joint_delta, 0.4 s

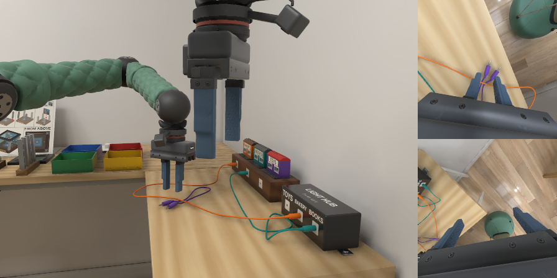R joints 101 24 -86 98 -79 97 -105, 739 47 258, 0 0 -100, 0 -100 0, 110. L joints -30 99 22 135 91 -77 -51, 503 422 60, -1 -3 -100, -98 18 0, 28. Torso joints 554. Base. Camera 847 -340 325, -30 94 -17, 95 31 0

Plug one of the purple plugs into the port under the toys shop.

L468506504498483521477488
